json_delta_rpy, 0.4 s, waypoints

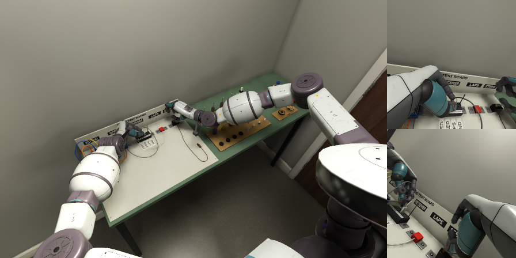R 932 -40 901, 63 28 -72, 66 30 69, 9, tips 24 37 133, 26 79 135, 9 54 92. L 911 154 891, 6 -72 -69, -99 -12 3, 0, tips 21 -45 153, 24 -71 155, 9 -55 79. Base. Camera 178 356 1769, 52 -39 -76, -55 -83 5

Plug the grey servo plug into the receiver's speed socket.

{"right": {"position": {"x": 0.2, "y": 0.0, "z": 0.3}, "rotation": {"roll": 0.1, "pitch": 0.0, "yaw": 0.0}, "grip": 0.08, "thumb": {"thumb_x": 0.1, "thumb_y": -0.3, "thumb_z": 0.1}, "middle": {"middle_x": 0.0, "middle_y": 0.0, "middle_z": 0.1}}, "left": {"position": {"x": 0.9, "y": 0.5, "z": -4.3}, "rotation": {"roll": 0.8, "pitch": 1.4, "yaw": 0.0}, "thumb": {"thumb_x": 1.2, "thumb_y": -12.4, "thumb_z": -3.4}, "index": {"index_x": 2.0, "index_y": 14.0, "index_z": -5.0}, "middle": {"middle_x": 0.0, "middle_y": 0.0, "middle_z": -0.1}}, "base": {"forward": 0.0, "left": 0.1, "turn_left": 0.0}}
